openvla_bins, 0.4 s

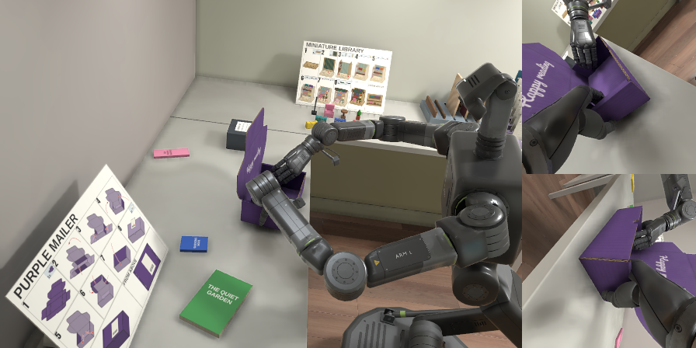R 61 15 1516, -71 46 53, -28 51 -81, 5, tips 16 44 124, 21 63 124, 4 64 124, -13 64 121, -27 66 109. L 6 138 1323, -20 79 58, -24 53 -81, 19, tips 14 -37 124, 20 -71 124, 4 -71 125, -13 -70 122, -28 -70 109. Base. Camera 1658, 9 -83 -56

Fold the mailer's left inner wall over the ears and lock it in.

128 128 128 128 128 128 0 128 128 128 128 128 128 128 128 128 128 128 128 128 128 128 127 128 126 150 135 127 8 128 128 128 128 128 128 128 128 128 129 129 128 128 128 128 128 128 128
